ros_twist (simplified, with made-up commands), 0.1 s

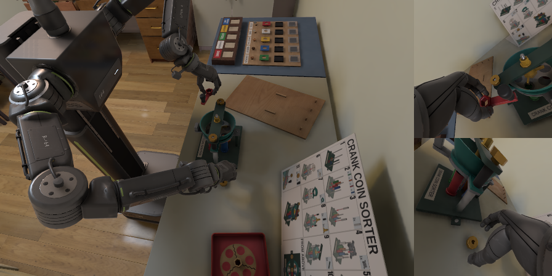R 549 -214 865, 0 0 -100, 57 82 0, 58, tips 13 4 105, 20 74 105, 5 74 105, -8 33 55, -18 33 49. L 466 60 998, 0 0 -100, -99 -17 0, 21, tips 13 -21 104, 20 -54 106, 5 -55 105, -8 -36 47, -18 -35 43. Base. Camera 629 -543 1556, -19 57 -80, 98 19 -10

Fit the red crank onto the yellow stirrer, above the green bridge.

right_twist: {linear: {x: 0.000, y: 0.000, z: 0.000}, angular: {x: 0.00, y: 0.00, z: 0.00}}
right_gripper: {position: 0.058}
right_thumb: {thumb_x: 0.000, thumb_y: 0.000, thumb_z: 0.000}
right_index: {index_x: 0.000, index_y: 0.000, index_z: 0.000}
right_middle: {middle_x: 0.000, middle_y: 0.000, middle_z: 0.000}
right_ring: {ring_x: 0.000, ring_y: 0.000, ring_z: 0.000}
right_little: {little_x: 0.000, little_y: 0.000, little_z: 0.000}
left_twist: {linear: {x: 0.081, y: -0.188, z: 0.056}, angular: {x: -0.02, y: -0.01, z: 0.24}}
left_gripper: {position: 0.006}
left_thumb: {thumb_x: 0.000, thumb_y: -0.018, thumb_z: -0.002}
left_index: {index_x: 0.000, index_y: 0.000, index_z: 0.000}
left_middle: {middle_x: 0.009, middle_y: 0.008, middle_z: -0.009}
left_ring: {ring_x: 0.000, ring_y: 0.000, ring_z: 0.000}
left_little: {little_x: 0.000, little_y: 0.000, little_z: 0.000}
cmd_vel: {linear: {x: 0.000, y: 0.000}, angular: {z: 0.00}}
